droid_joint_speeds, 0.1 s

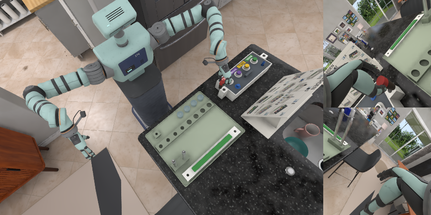R joints 113 116 -88 116 -113 84 -169, 415 -439 1189, 0 0 -100, 98 -18 0, 81, tips 13 -10 103, 18 89 104, 3 90 105. L joints 88 90 -75 110 98 -69 64, 521 324 1094, 0 -1 -100, -100 4 0, 19, tips 13 -23 104, 21 -56 105, 5 -53 105. Torso joints 271. Base. Camera 795 -179 1904, -41 15 -90, 59 80 -13

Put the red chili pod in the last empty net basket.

[0.00, 0.00, 0.00, 0.00, 0.00, 0.00, 0.00, 0.00, 0.000, 0.000, 0.000, 0.000, 0.000, 0.000, 0.000, 0.000, 0.000, -0.18, 0.38, 0.06, -0.28, 0.28, 0.19, -0.60, 0.95, 0.000, 0.000, 0.000, 0.000, 0.000, 0.000, 0.000, 0.000, 0.000, 0.000, 0.000, 0.000, 0.00]
